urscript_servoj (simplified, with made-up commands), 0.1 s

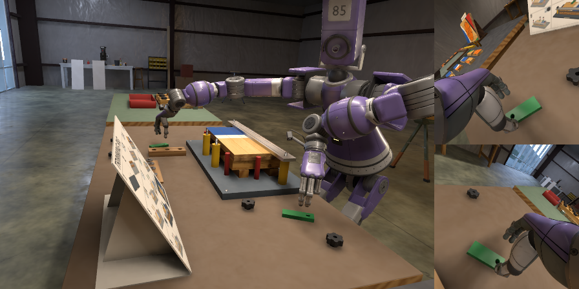R joints 112 57 -98 50 56 -70 85, 573 -612 67, 0 -3 -100, 16 -99 3, 54, tips 15 12 124, 24 81 125, 6 81 125, -10 40 66. L joints 135 46 -127 133 52 -91 136, 441 214 68, 2 2 -100, -72 -69 -3, 54, tips 15 -12 124, 24 -81 125, 6 -81 125, -10 -40 66. Torso joints 401. Base. Camera 1090 749 450, -51 -81 -28, -86 51 6
right: servoj([1.9607, 0.9924, -1.7132, 0.8662, 0.9826, -1.2186, 1.4779])
right: rq_move(112)
right: set_thumb([0.015, 0.012, 0.124])
right: set_index([0.024, 0.081, 0.125])
right: set_middle([0.006, 0.081, 0.125])
right: set_ring([-0.010, 0.040, 0.066])
left: servoj([2.3476, 0.8094, -2.2166, 2.3148, 0.9000, -1.5823, 2.3658])
left: rq_move(111)
left: set_thumb([0.015, -0.012, 0.124])
left: set_index([0.024, -0.081, 0.125])
left: set_middle([0.006, -0.081, 0.125])
left: set_ring([-0.010, -0.040, 0.066])
set_torso([0.401])
set_base([0.000, 0.000, 0.0000])

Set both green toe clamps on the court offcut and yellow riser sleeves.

right: servoj([1.9582, 0.9914, -1.7126, 0.8636, 0.9833, -1.2149, 1.4784])
right: rq_move(111)
right: set_index([0.023, 0.082, 0.125])
right: set_middle([0.007, 0.081, 0.125])
left: servoj([2.3451, 0.8072, -2.2169, 2.3137, 0.8990, -1.5831, 2.3676])
left: set_thumb([0.015, -0.012, 0.125])
left: set_ring([-0.010, -0.041, 0.066])
set_base([0.000, 0.001, -0.0020])
